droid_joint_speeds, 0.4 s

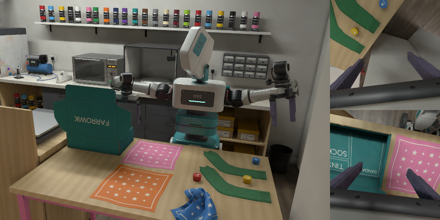R joints 158 85 -133 121 -73 108 -144, 320 -395 175, 0 0 -100, 0 100 0, 128. L joints 138 67 -103 94 -84 115 -113, 425 450 308, 19 18 -97, -69 72 0, 128. Torso joints 318. Base. Camera 1735 128 747, -93 -19 -32, -21 98 4

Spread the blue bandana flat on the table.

[-0.01, -0.02, 0.00, 0.00, 0.01, -0.01, 0.01, 0.00, 0.01, 0.02, 0.00, 0.01, 0.00, 0.01, 0.00, 0.00, 0.000, 0.054, -0.002, -0.141]
